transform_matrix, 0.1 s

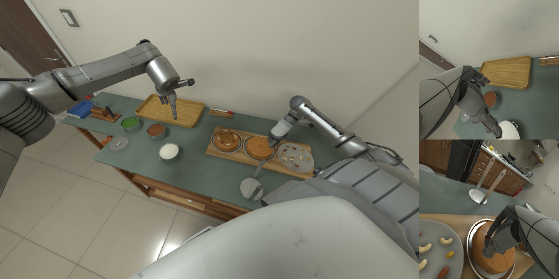R 369 -561 882, -1 0 -100, -9 100 0, 0, tips 18 40 122, 19 63 123, 7 48 68, -11 46 61. L 663 -121 1090, 0 0 -100, -100 0 0, 104, tips 9 10 133, 25 -112 135, 7 -113 135, -11 -113 131. Base. Camera 123 -39 1504, 56 -29 -78, -46 -89 0
right matrix: -0.996 -0.094 -0.007 0.369 -0.094 0.996 -0.001 -0.561 0.007 -0.001 -1.000 0.882; gripper: 0.000; thumb: 0.018 0.040 0.122; index: 0.019 0.063 0.123; middle: 0.007 0.048 0.068; ring: -0.011 0.046 0.061
left matrix: 0.000 -1.000 -0.001 0.663 -1.000 0.000 0.002 -0.121 -0.002 0.001 -1.000 1.090; gripper: 0.104; thumb: 0.009 0.010 0.133; index: 0.025 -0.112 0.135; middle: 0.007 -0.113 0.135; ring: -0.011 -0.113 0.131
base: 0.000 0.000 0.000

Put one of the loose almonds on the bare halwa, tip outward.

right matrix: -0.982 -0.187 -0.003 0.411 -0.187 0.982 0.003 -0.535 0.002 0.003 -1.000 0.881; thumb: 0.018 0.045 0.120; index: 0.020 0.058 0.122
left matrix: 0.000 -1.000 -0.001 0.663 -1.000 0.000 0.001 -0.122 -0.001 0.001 -1.000 1.090
